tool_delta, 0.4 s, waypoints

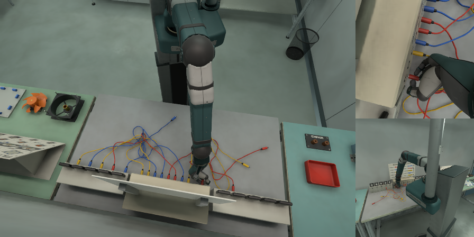R 109 901 107, 51 63 -58, -61 75 27, 7, tips 17 31 107, 18 63 107, 6 43 74. Base. Camera 943, -1 90 44, 100 1 0

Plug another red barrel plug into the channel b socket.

R497501489500500500501t500499500i499501500m500500500 B500500500
